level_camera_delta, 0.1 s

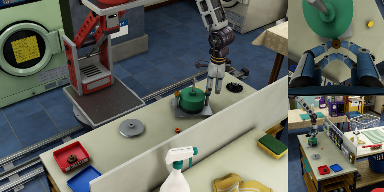R 300 813 1088, 0 100 0, 14 0 99, 19, tips 18 -16 147, 18 19 146, -18 6 143, -18 -6 143. Base. Camera 911, 0 61 79, 100 0 0

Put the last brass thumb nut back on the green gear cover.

R495500493501558500485t500513495i500479491m500492496r500509496 B500500500
